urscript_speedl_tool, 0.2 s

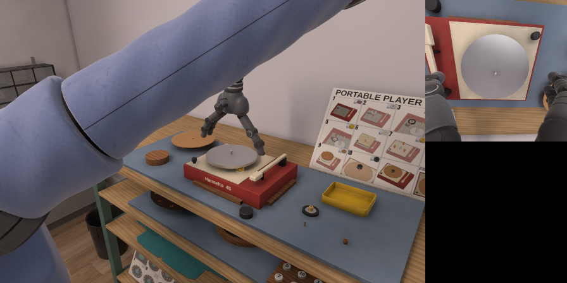R 50 378 884, -3 100 3, -75 -4 66, 152, tips 0 -112 164, 15 110 164, -15 110 165. Base. Camera 506, -1 39 92, 100 3 0

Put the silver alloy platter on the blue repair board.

speedl(in_tool([0.005, -0.006, 0.001, 0.00, 0.00, 0.00]), a=5)
rq_move(0)
set_thumb([0.000, 0.000, 0.000])
set_index([0.000, 0.000, 0.000])
set_middle([0.000, 0.000, 0.000])
set_base([0.000, 0.000, 0.00])
